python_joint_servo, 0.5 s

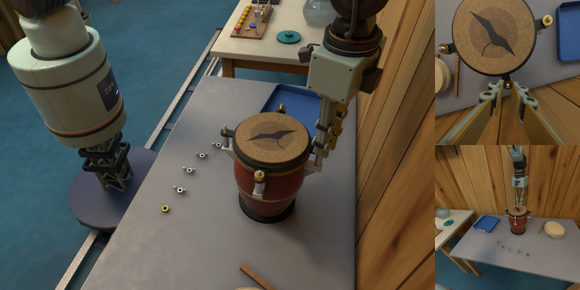R joints 24 46 89 0 45 10, 821 -357 952, 1 0 -100, 57 82 0, 20. Torso joints 143. Base. Camera 678 -870 1470, -13 68 -72, 99 13 -7
arm.servo_j([0.425, 0.806, 1.545, 0.003, 0.785, 0.177])
arm.gripper.move(0.020)
torso.move(0.143)
base.move(0.000, 0.000, 0.000)

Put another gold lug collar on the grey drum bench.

arm.servo_j([0.424, 0.782, 1.535, 0.003, 0.819, 0.177])
arm.gripper.move(0.012)
